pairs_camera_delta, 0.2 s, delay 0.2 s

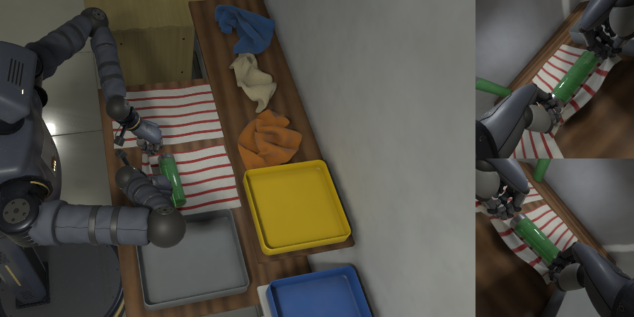R -262 122 1645, -19 56 81, 86 -30 41, 0, tips 16 44 122, 22 57 125, 4 57 125, -13 53 122, -27 55 109. L -304 -26 1736, -20 52 83, -98 -13 -16, 0, tips 16 -44 122, 22 -55 125, 4 -54 124, -13 -51 121, -27 -53 109. Base. Camera 2424, 12 -53 -84

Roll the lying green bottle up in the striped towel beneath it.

R: position x=+25 y=-11 z=-8 rotation rx=-0.9 ry=-1.0 rz=+0.5 thumb thumb_x=+1 thumb_y=+14 thumb_z=-6 index index_x=-1 index_y=-11 index_z=-4 middle middle_x=+0 middle_y=-4 middle_z=-2 ring ring_x=+0 ring_y=+0 ring_z=+0 little little_x=+0 little_y=+1 little_z=+0 | L: position x=+26 y=-11 z=-8 rotation rx=-0.1 ry=-1.3 rz=+0.9 thumb thumb_x=+1 thumb_y=-13 thumb_z=-6 index index_x=-2 index_y=+10 index_z=-4 middle middle_x=+0 middle_y=+2 middle_z=-2 ring ring_x=+0 ring_y=-1 ring_z=+0 little little_x=+0 little_y=+0 little_z=+0 | base forward=+0 left=+0 turn_left=+0.0
